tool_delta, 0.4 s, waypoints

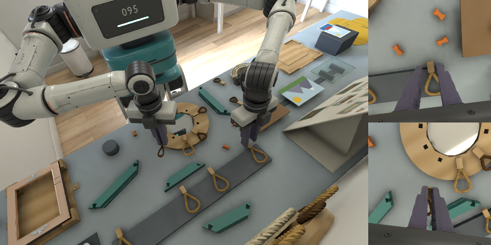R -133 533 334, -1 100 -3, 99 0 -13, 8. L 152 570 340, 3 100 -6, 85 0 53, 27. Base. Camera 1420, -9 79 60, 99 11 0

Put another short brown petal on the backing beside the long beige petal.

R558516532501496528498 L500500500 B500500500
